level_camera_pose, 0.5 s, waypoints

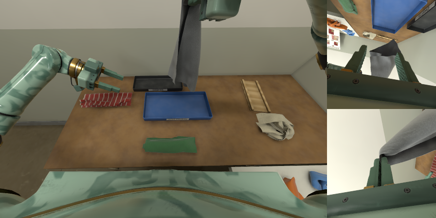R 71 76 350, -25 47 85, 2 88 -48, 3. L -184 322 325, 86 50 0, -1 1 100, 59. Base. Head 0 58. Camera 545, 0 85 53, 100 0 0
R518519337475547585502588452003 L454581331586550500499501600059 B500500500 E500500

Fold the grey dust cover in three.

R518519340480546587499588453003 L460579332588546513486499599056
